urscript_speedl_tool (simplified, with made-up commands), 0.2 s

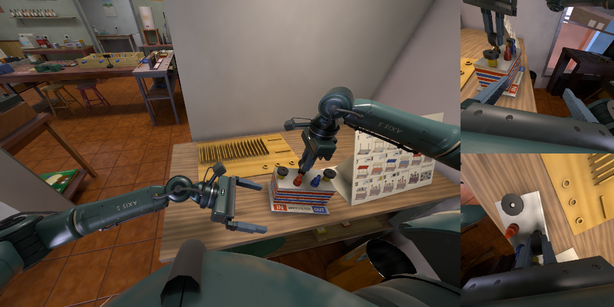R 244 361 348, -1 100 1, 8 0 100, 17. L 77 376 209, 96 29 -6, -7 0 -100, 110. Base. Camera 509, 0 67 74, 100 0 0

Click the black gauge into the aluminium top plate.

right: speedl(in_tool([0.000, 0.000, 0.000, 0.01, -0.01, 0.00]), a=5)
right: rq_move(232)
left: speedl(in_tool([0.000, 0.000, 0.000, 0.00, 0.00, 0.00]), a=5)
left: rq_move(0)
set_base([0.000, 0.000, 0.00])
